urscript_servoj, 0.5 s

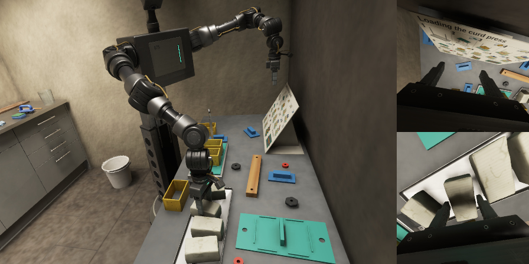R joints 76 19 -125 41 -52 18 -74, 629 -344 858, 0 0 -100, 28 -96 0, 62. L joints 113 53 -122 100 -75 11 -14, 508 430 1118, 1 0 -100, 52 -85 0, 82. Torso joints 885. Base. Camera 1117 -777 1486, -66 61 -44, 72 68 -13
servoj([1.3282, 0.3327, -2.1813, 0.7200, -0.9151, 0.3211, -1.2840]) # right
rq_move(111) # right
servoj([1.9808, 0.9210, -2.1260, 1.7408, -1.3083, 0.1966, -0.2419]) # left
rq_move(64) # left
set_torso([0.885])
set_base([0.000, 0.000, 0.0000])

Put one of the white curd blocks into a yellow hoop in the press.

servoj([1.3284, 0.3320, -2.1819, 0.7189, -0.9160, 0.3224, -1.2846]) # right
rq_move(132) # right
set_base([0.000, 0.000, -0.0003])
